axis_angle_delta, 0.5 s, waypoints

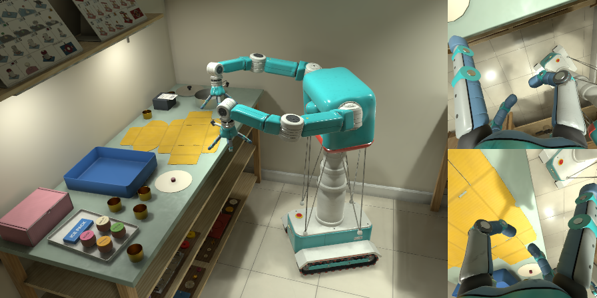R 597 -197 172, 0 12 -99, -2 99 12, 30, tips 0 -22 111, 96 0 109, 0 22 111, -96 0 109. L 591 204 153, 0 -12 -99, 2 -99 12, 30, tips 0 22 111, 94 0 110, 0 -21 111, -97 0 108. Base. Camera 716 1738 1084, -5 -85 -52, -99 11 -8

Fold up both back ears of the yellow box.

right position: 0.0 0.0 0.0; rotation: 0.13 -0.82 -0.56 0.1; gripper: 3.1; thumb: 0.0 0.0 0.0; index: 0.0 0.0 0.0; middle: 0.0 0.0 0.0; ring: 0.0 0.0 0.0
left position: 0.0 0.0 0.0; rotation: 0.33 -0.71 0.62 0.5; gripper: 2.9; thumb: 0.0 0.0 0.0; index: 0.2 0.0 -0.2; middle: 0.0 0.0 0.1; ring: 0.0 0.0 0.0
base: 1.0 1.3 -15.3
